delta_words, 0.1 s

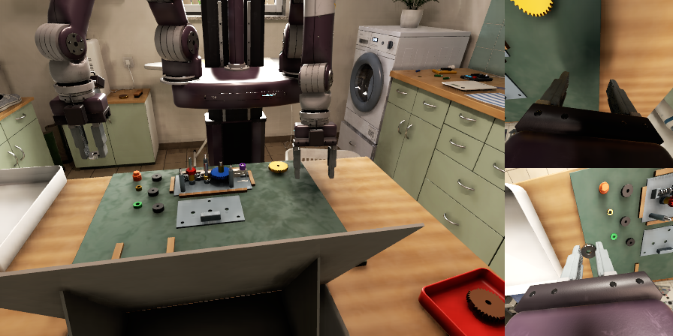R -350 296 594, 1 100 0, 99 -1 17, 27. L 155 372 635, 6 98 -19, 99 -7 -8, 71. Base. Camera 444, 0 49 87, 100 -1 0

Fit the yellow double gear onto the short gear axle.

R right 0 close 26 L left 33 away 47 tipaway 5 cw 3 tipleft 1 B500500500
